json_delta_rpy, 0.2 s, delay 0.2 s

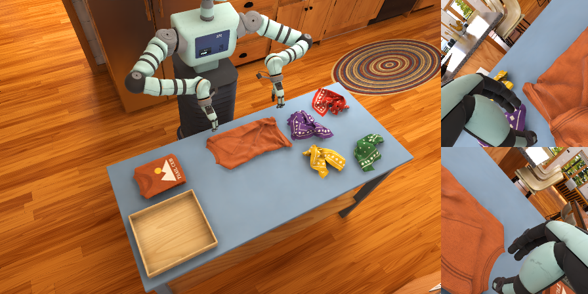R 432 -149 976, 4 0 -100, 100 1 4, 37, tips 13 15 104, 18 64 105, 3 64 106. L 441 203 995, 4 0 -100, -100 0 -4, 37, tips 13 -15 104, 18 -64 105, 4 -64 105. Base. Camera 1252 -516 2098, -50 26 -82, 42 91 3

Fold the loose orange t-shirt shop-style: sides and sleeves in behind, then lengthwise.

{"right": {"position": {"x": 6.2, "y": -1.0, "z": -2.9}, "rotation": {"roll": 0.1, "pitch": 0.3, "yaw": 0.0}, "grip": 0.46}, "left": {"position": {"x": 6.5, "y": -1.3, "z": -2.7}, "rotation": {"roll": 0.1, "pitch": 0.4, "yaw": 0.0}}, "base": {"forward": 1.7, "left": -0.2, "turn_left": -0.1}}
